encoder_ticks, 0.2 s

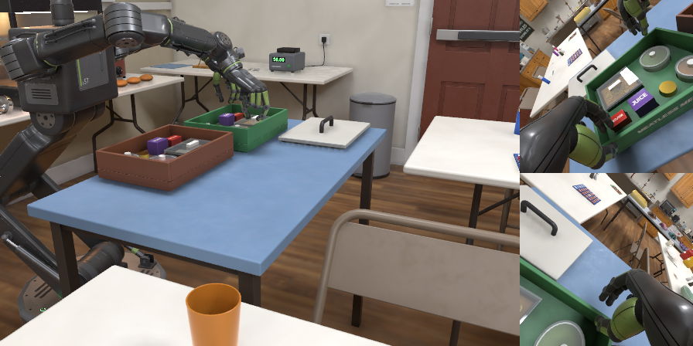R joints 108 4 -114 71 -104 68 -96, 608 12 105, 1 -2 -100, 98 -19 1, 23, tips 15 28 124, 24 65 125, 6 65 125, -10 40 66, -21 39 60. L joints 110 72 -109 127 -113 60 -130, 444 258 100, 1 0 -100, -98 20 -1, 22, tips 15 -28 124, 24 -66 125, 6 -65 125, -10 -40 66, -21 -39 59. Torso joints 318. Base. Camera 960 -1309 417, -23 91 -34, 97 24 -1
3275,2090,753,2861,863,2824,959,23,15,28,124,24,65,125,6,65,125,-10,40,66,-21,39,60,3300,2866,813,3489,763,2736,572,22,15,-28,124,24,-66,125,6,-65,125,-10,-40,66,-21,-39,59,318,0,0,2048

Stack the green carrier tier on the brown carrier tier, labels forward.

3254,2086,740,2863,843,2809,980,23,15,28,124,24,65,125,7,65,125,-10,40,66,-21,39,59,3269,2869,801,3489,727,2709,580,23,15,-29,124,24,-66,125,6,-65,125,-10,-40,65,-21,-39,59,318,0,0,2048
